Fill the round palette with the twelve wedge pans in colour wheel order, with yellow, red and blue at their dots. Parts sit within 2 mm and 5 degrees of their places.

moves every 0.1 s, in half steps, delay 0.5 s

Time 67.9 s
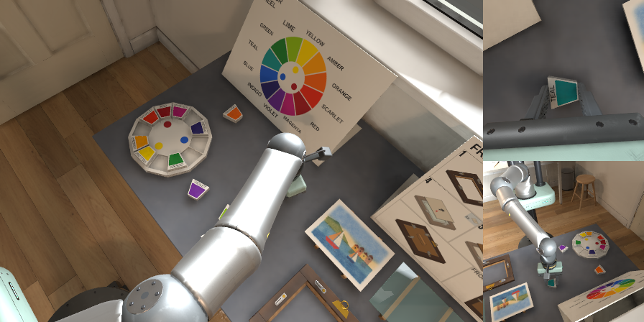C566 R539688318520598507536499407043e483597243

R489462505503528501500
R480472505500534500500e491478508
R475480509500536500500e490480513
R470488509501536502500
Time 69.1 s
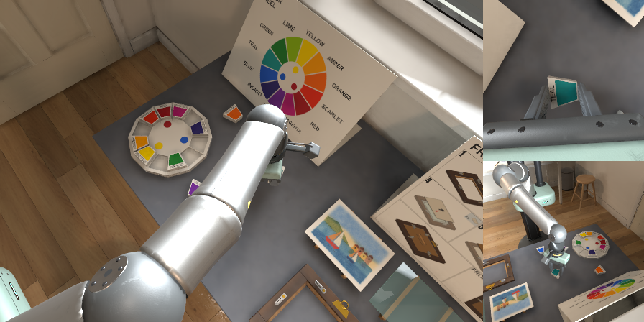C566 R528676322521598497479502402043e477584249

R466500509502538499500
R465498512500536500500
R467498511500536500500
R467500511502536499500
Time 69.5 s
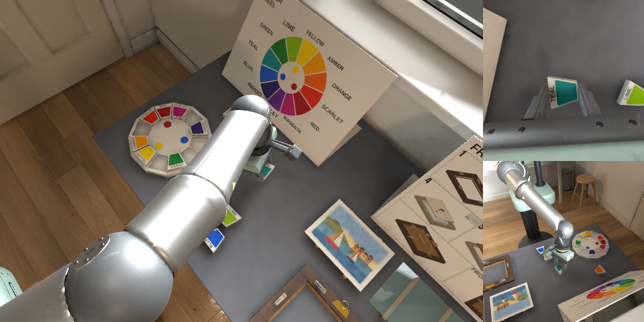C566 R520676324520598492453503412043e474582254

R466500509502536499500
R466500509500538500500
R467500511500538500500
R465498512502536499500
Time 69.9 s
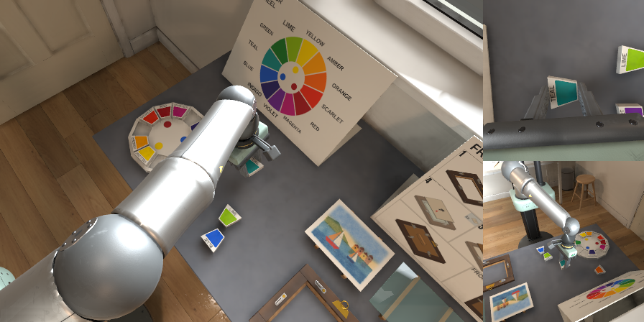C566 R512676327518598488429504429043e471580258

R466498509501536497500
R467500511499536498500e491502515
R467500511500536500500
R467500511500536500500
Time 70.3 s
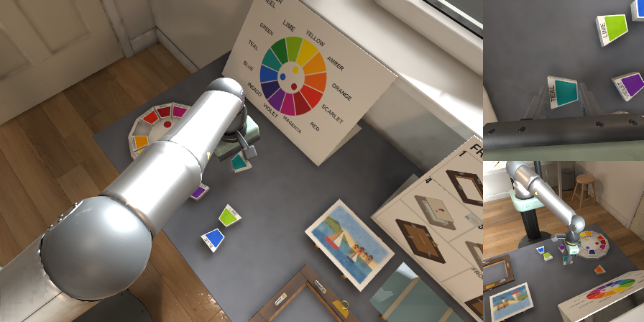C566 R505676329514598484412505453043e467579262

R465498512500538500500
R467500511500538500500
R466500509501536497500
R466500509501536497500
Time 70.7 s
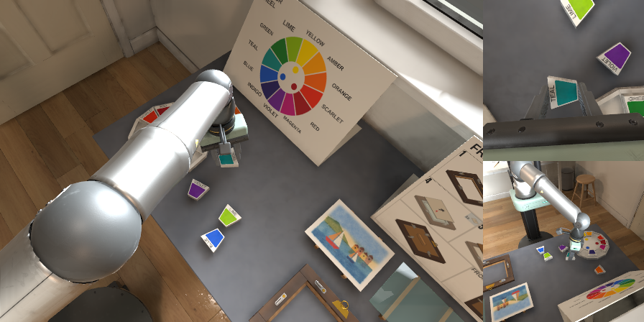C566 R497676331511598481402506479043e465578266

R465500512500536500500
R467500511500536500500
R467502511499538498500
R466504509499538498500
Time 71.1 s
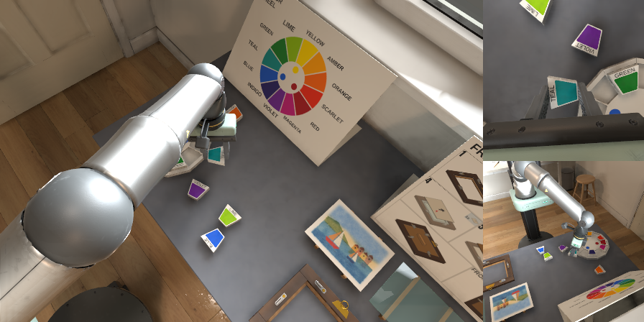C566 R490676333506598479401508508043e462577269

R466508509499536498500e494504509
R469512510500536500500
R473516510500536500500
R478514506500530500500
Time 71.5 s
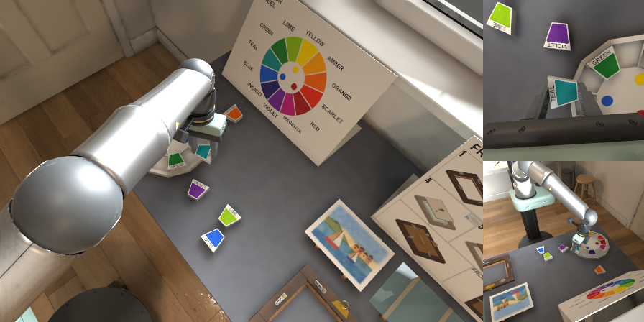C566 R482676336500597478407509536043e459576272

R484510505500522500500
R492506502500512500500
hold
hold
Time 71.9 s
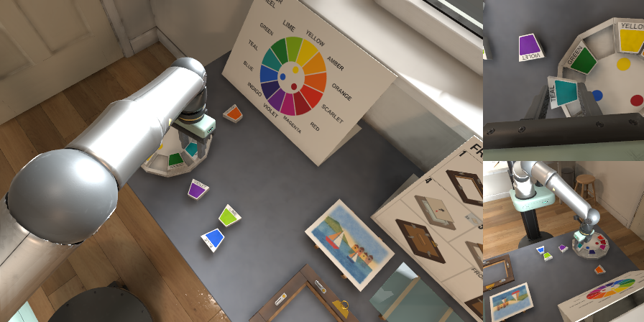C566 R476678338495597478419509558043e458577274

R500500500
hold
R499508498499500498500
R496516498
